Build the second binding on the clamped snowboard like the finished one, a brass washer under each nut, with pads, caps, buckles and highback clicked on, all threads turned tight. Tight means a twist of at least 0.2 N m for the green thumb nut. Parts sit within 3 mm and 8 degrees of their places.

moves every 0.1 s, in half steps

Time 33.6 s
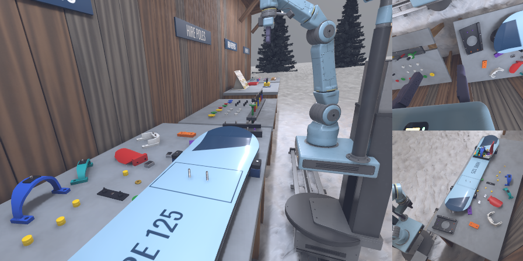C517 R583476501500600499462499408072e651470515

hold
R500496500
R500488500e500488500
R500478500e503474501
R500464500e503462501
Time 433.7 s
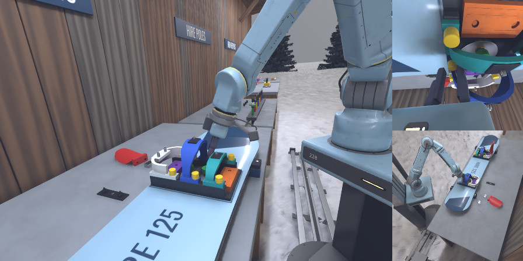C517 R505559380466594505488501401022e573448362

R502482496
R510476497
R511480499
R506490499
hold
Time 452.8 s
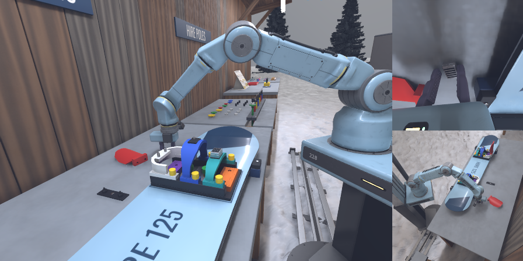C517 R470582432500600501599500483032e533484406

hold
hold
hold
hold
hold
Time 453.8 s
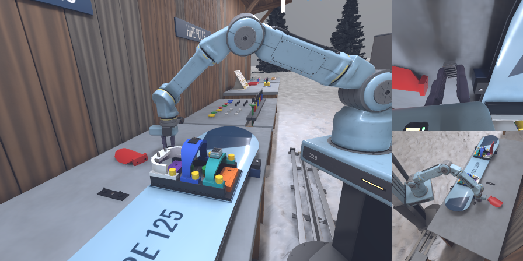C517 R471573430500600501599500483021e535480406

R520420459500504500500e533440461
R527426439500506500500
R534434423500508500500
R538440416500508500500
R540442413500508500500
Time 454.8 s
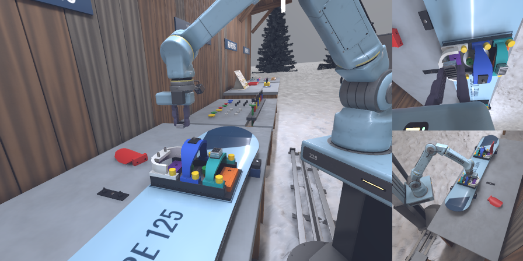C517 R490538388499600501595501468021e561450380

R540444413498508501500
R537464419500508500500
R534484426499508498500e534488462
R521518451
R509542479500502500500
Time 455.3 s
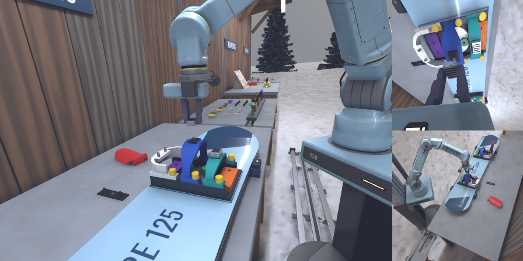C517 R498534370499600501593501463021e572445371

R502534495
hold
R501500502
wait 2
R500500500
R497502499
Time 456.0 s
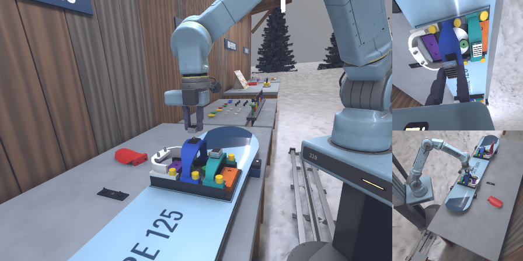C517 R498537370499600501593501462021e571446370

R497506499502500496500
R497512499
R497520499
R500524500
R500524500
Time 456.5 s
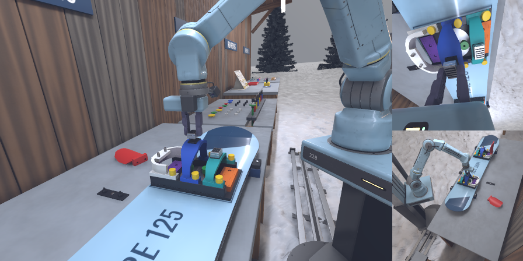C517 R498541370501600502593500462021e568449368

R502518499
hold
hold
R500516500
R500524500
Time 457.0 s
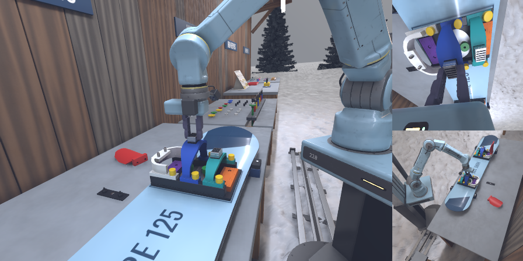C517 R498543370500600502593501462021e568449368

R500530500
R500534500
hold
hold
R500524500
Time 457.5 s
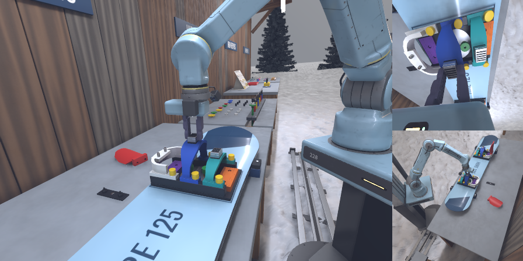C517 R498543370499600502593502462021e568449368

R500514500
R500512500
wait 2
R500508500
R500506500502500495500
hold
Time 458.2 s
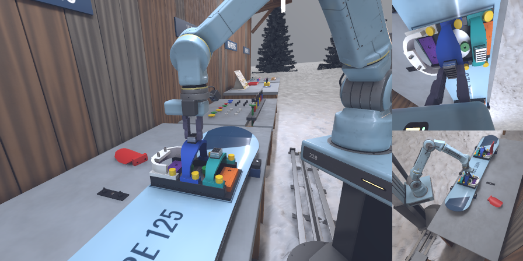C517 R498543370500600502593501462021e567449368

hold
R500506500501500497510
R500506500501500497507
hold
hold
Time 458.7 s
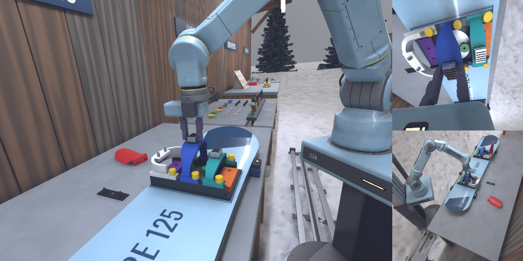C517 R498544370502600503593499462028e567450368

R500498500
R502488499
R502478499
R502484499
hold
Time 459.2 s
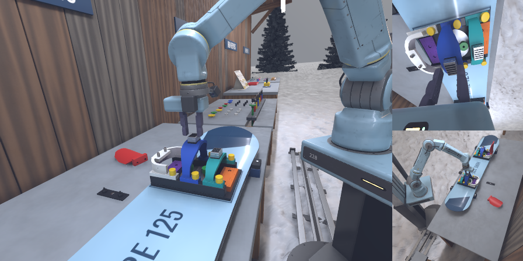C517 R498541370502600503593499462028e568448369

hold
R500500500
R500494500500500500540
R492472507501496502540
R483454519502488503539
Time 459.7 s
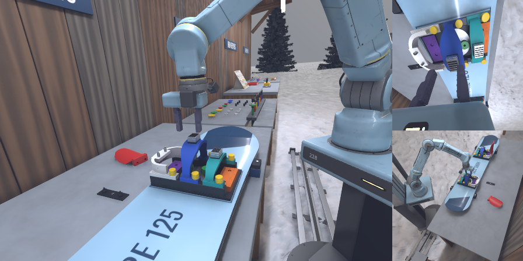C517 R497537371501600503593500464048e569448369

R463470544505472504500e489502520
R440500569508456507500e465516527
R429526577509450508500e451526535
R428532580510448510500
R430536579512448509500
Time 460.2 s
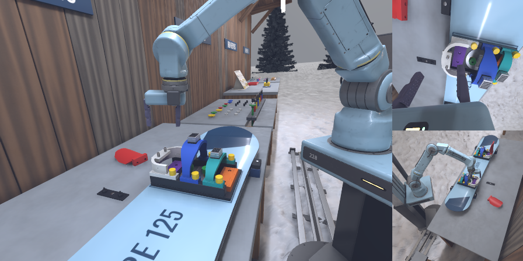C517 R480539389492599510599508506070e560452378

R430536579514448508500
R428538580516448507500
R430536579515450505500
R426536581516450505500
R428536580519452505500
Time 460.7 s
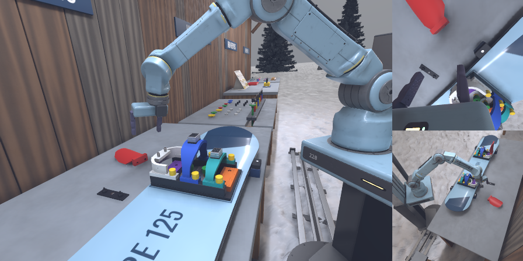C517 R461549411481597517585507553070e546463391

R431540576519452505500e456558544
R435546572518454504500
R449556556514464501500
R466564538510476501500
R481564520505488502500
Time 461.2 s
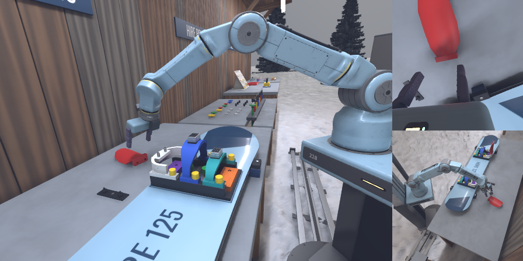C517 R448564426473594522563500578070e535479402

R492556507503496501500
R497532502501498502500
hold
hold
R500500500
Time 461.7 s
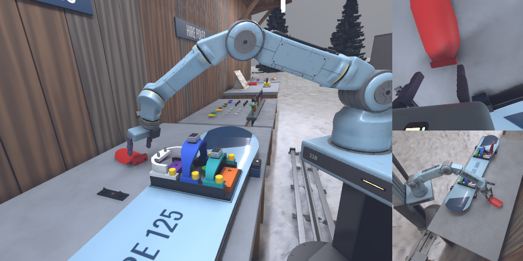C517 R447570427472593522562500579070e533484403

R500504500
R495522503
R488538507502502499500
R486542508
R489532504500500500500
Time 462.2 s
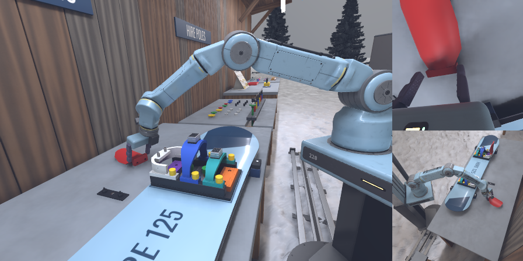C517 R445577428473593523563499578070e531490404

R494516501
hold
hold
R500500500500500500481
hold
hold
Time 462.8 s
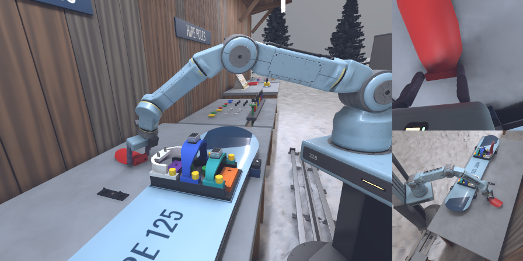C517 R444579428473594523562499578062e530492404

hold
hold
hold
hold
hold
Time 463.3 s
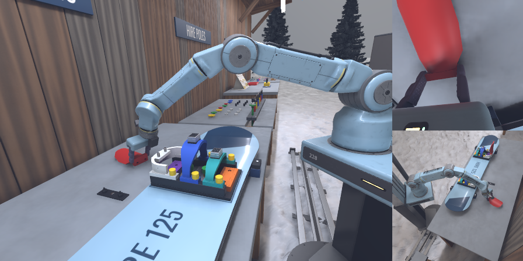C517 R444579428473594523562499578059e530492404

R508478498499514498500
R516458496497530499500
R526458492497546499500
R533476493496560498500
R536488491499568498500e502502451
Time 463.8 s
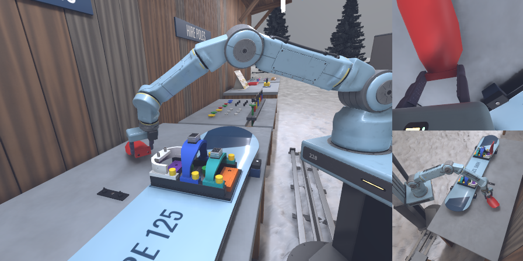C517 R451571426484594529588500548059e532488398

R535492489502566499500e502508451
R533500488503562501500e499514457
R528510493505556502500
R519526496504534500500
R505538497
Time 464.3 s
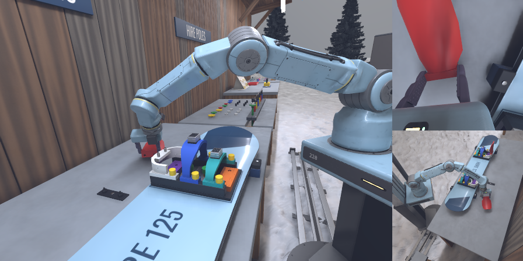C517 R458574424499593536600499504059e531492388

R501536502501502502500
R500528500
R500514500
hold
hold
R500506500499500498510
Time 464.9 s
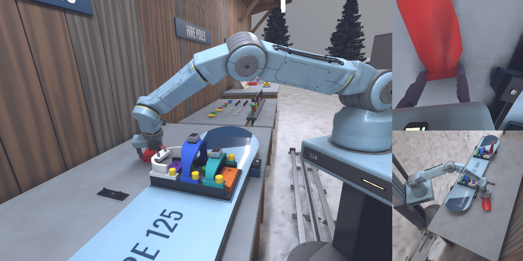C517 R458578424498593536600500504059e530495388

R500506500499500498507
hold
hold
R502494499501500502500
R502488496
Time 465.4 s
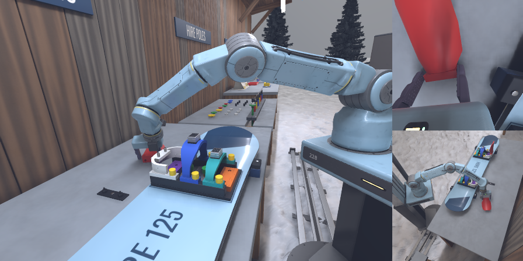C517 R458579424499593536600500504066e530495388

R502478492
R501472490
R502478492
R500490496
hold
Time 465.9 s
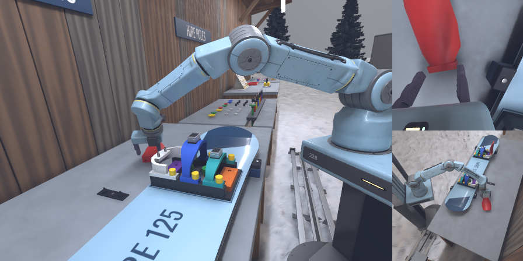C517 R458574422498593536600500503066e532492387

R500500500
hold
R501492502493500499504
R500476504478500498500
R499470510462500498500
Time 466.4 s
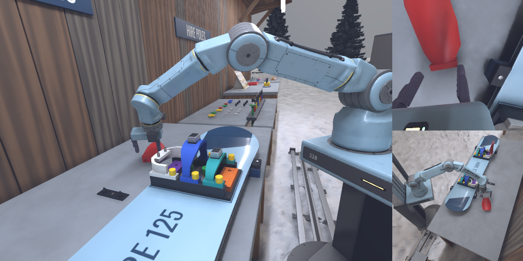C517 R458570423499597526600500503070e532489390

R501478513446500498500
R499488514439500498500
R499492514436500497500
R498494513435500498500
R500496516435500498500
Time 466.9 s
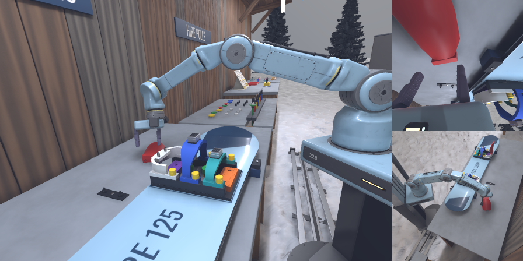C517 R458568426502595470600500504070e532490418

R500502516442500499500
R500514512456500500500
R500516504472500500500
R499510503
R500502500497500499500
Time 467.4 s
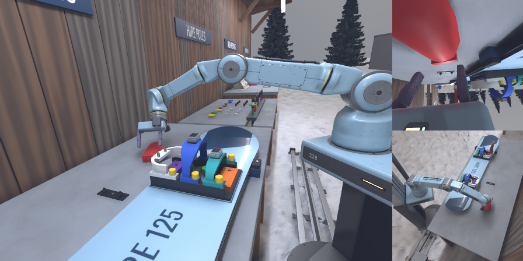C517 R458570429502583445600500504070e532502433

hold
hold
R502514495497500499500
R502528487
R502536483
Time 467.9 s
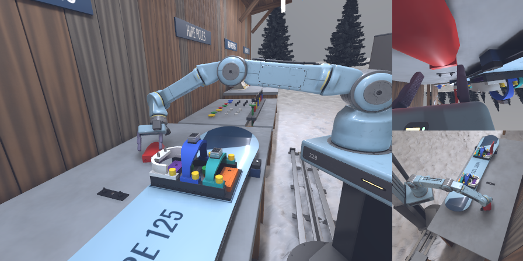C517 R458574427503582443600499504070e531504434

R500530479
R497524483
R497516490
R498508497
R499502498
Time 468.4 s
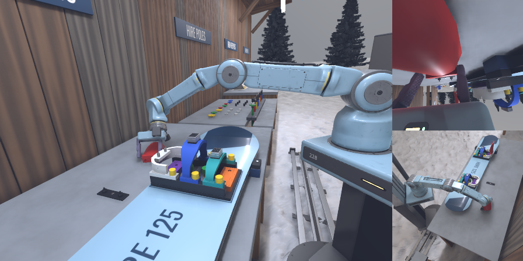C517 R458578424503582443600500504070e530507432

hold
R500500500500500500481
hold
hold
hold
hold
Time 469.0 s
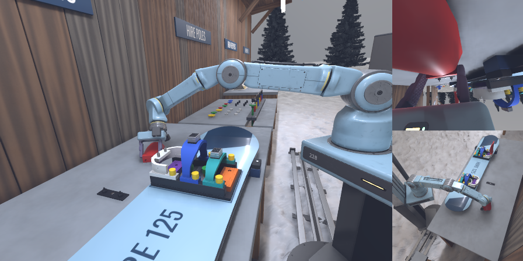C517 R458578424503582443600500504059e530507432

hold
hold
hold
R504478507510502497500e499476482
R508458514523504492500
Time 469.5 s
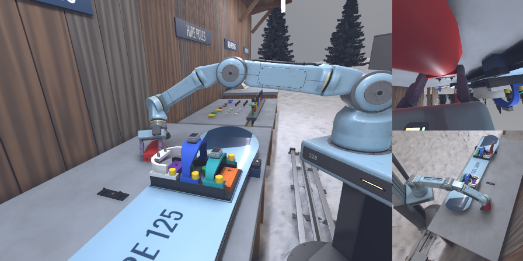C517 R459576425504585448600497503059e530505431

R513458518537506488500
R516478528550508483500
R516490532556510482500
R519494533559512483500
R520498535561512486500
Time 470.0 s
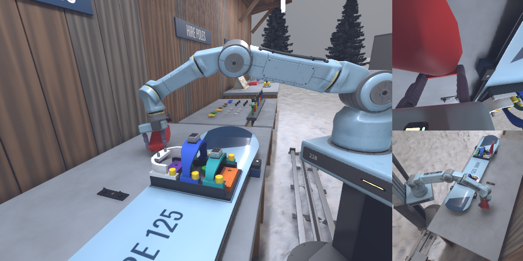C517 R463571433515599492598484488059e530495416

R517500534563510485500
R517502534564510487500
R519502533563512489500
R519498533562510492500
R517500534564510491500
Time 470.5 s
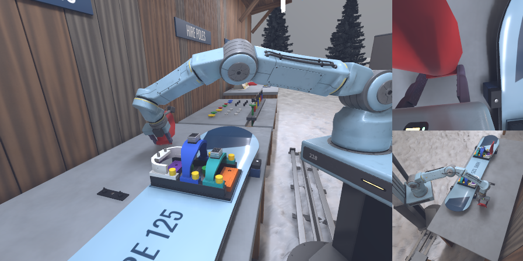C517 R468570442526586545594488470059e528498398

R518504531562510492500
R516508528557508495500
R513520523546504497500
R510532517535502496500
R506538510520502498500
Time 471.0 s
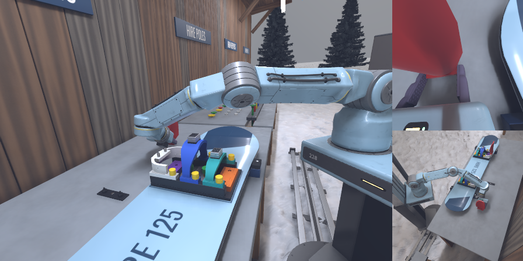C517 R471575448531559575592500461059e527513386

R502538503
R500530500e498530497
R500524500e497524499
R499514498
hold
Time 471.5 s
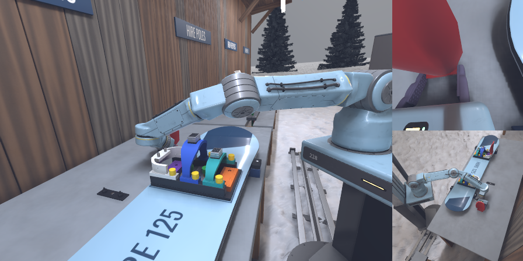C517 R471580448531557576592501461059e526520386

R500510500499500498500
hold
hold
R500512500497500499510
R500512500497500499507
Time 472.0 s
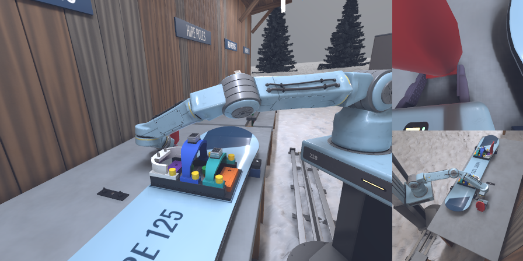C517 R471581448531557576592501461062e526520386

hold
R501508502
R500506500
R499498494
R497490486501500502500
R492478474
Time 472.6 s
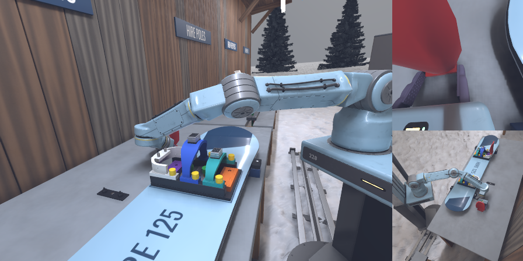C517 R471580447531557576592501461066e527520385

R490476471
R491484480
hold
hold
hold
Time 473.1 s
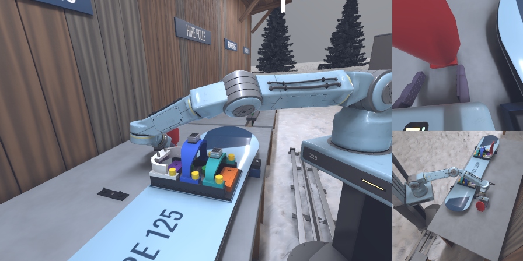C517 R469576442531557576592501461066e527519383

R500472500
R500442500
R502420499
R503418501
R500416500
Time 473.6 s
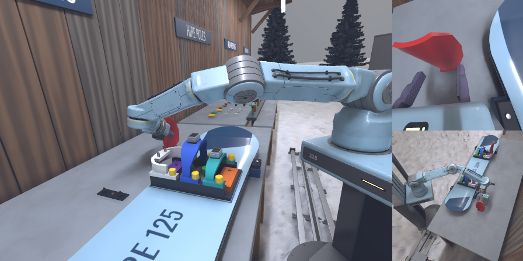C517 R469561442531557576592501461066e528508382

R500414500
R498416501498504508500
R498418504494512517460
R497430506492522530460
R495448507489530541460
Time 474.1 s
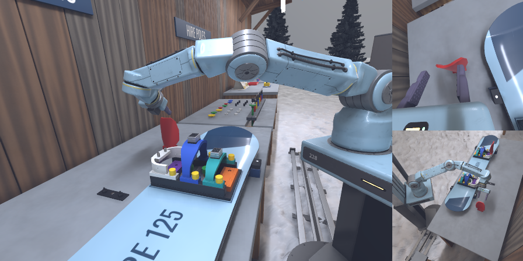C517 R469539443530564571587512453051e531494385

R492468507486534545466
R492480507483538547500e504472523
R492490507482544545500e504478528
R492496507481546543500
R492502507480548541500
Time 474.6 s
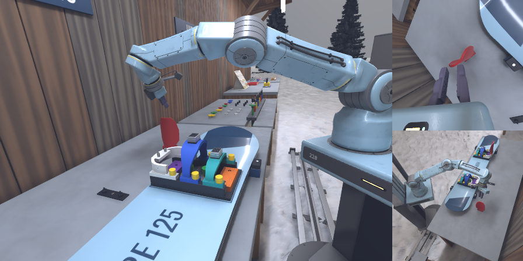C517 R467534445520584549553533422017e533486392

R492504507480548537500
R491506505476550534500
R490506506475552533500
R491508505475554528500
R491510505474554524500
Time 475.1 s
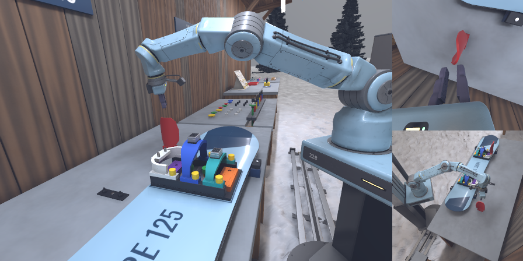C517 R464536446509597522500522402017e534482401

R492512507474548519500
R493514504477542516500
R495524503481534511500
R497530502486524508500e494512506
R498520501493512504500
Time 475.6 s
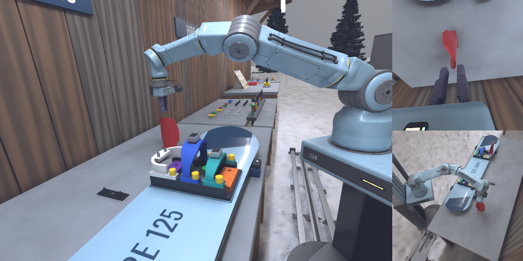C517 R463541448500600501463501407017e534483407

R499506498498504501500
hold
hold
R499516503501500497500
R500532504
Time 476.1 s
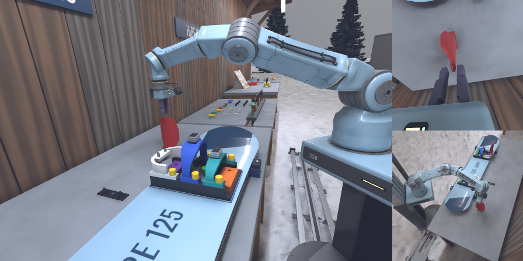C517 R463544448501600500461501408017e533484407

R500540504
R501536502
R501528502
R502520503
hold
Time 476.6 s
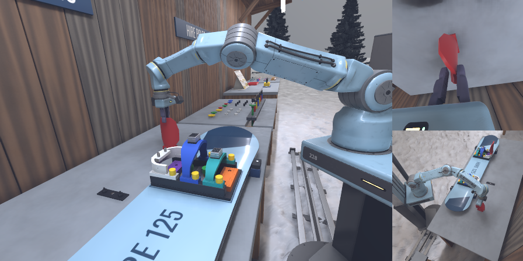C517 R463552449501600501461501408017e532488407

hold
hold
R500500500499500498483
hold
R500502500
hold
